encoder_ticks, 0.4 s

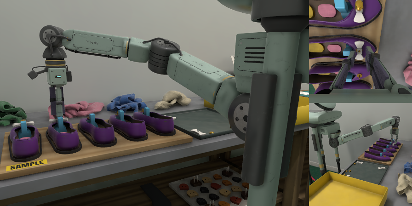R joints -5 110 -93 58 -71 98 -26, 745 371 926, 0 0 -100, 100 0 0, 28. Torso joints 572. Base. Camera -140 474 1131, 86 -46 -21, -47 -88 1
1990,3301,986,2713,1242,3157,1752,28,572,0,0,2048

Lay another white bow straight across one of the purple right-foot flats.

2109,3331,1012,2811,1269,3163,1831,31,572,0,0,2048
